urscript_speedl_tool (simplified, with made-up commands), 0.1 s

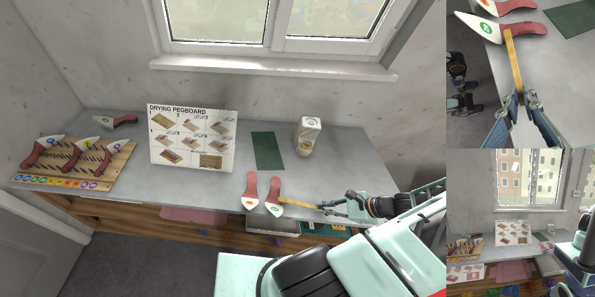R 404 727 309, -45 83 34, 23 -26 94, 13. Base. Head 6 49. Camera 762, 0 75 66, 100 0 0

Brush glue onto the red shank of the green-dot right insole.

speedl(in_tool([0.150, 0.007, 0.089, 0.03, -0.03, 0.00]), a=5)
rq_move(239)
set_base([0.000, 0.000, 0.00])
set_head([0.00, 0.00])
